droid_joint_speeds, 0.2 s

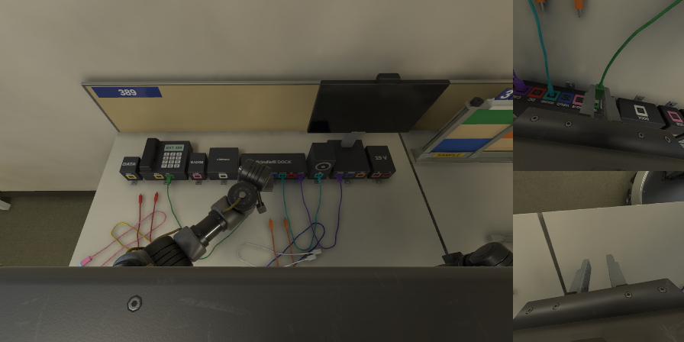R joints 3 -7 76 107 -24 -101 -63, 197 -530 75, 0 0 -100, -17 99 0, 30. L joints 16 -5 -47 78 22 -81 24, 484 3 70, 28 -1 -96, 2 100 0, 13. Torso joints 901. Base. Head 0 60. Camera 117 1 830, 50 0 -87, 0 -100 0

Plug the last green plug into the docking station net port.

[0.00, -0.02, 0.01, 0.02, 0.00, 0.00, -0.01, 0.73, 0.13, -0.12, 0.29, -0.55, -0.48, 0.36, 0.25, 1.00, 0.003, 0.000, 0.000, 0.00, 0.00, 0.00]
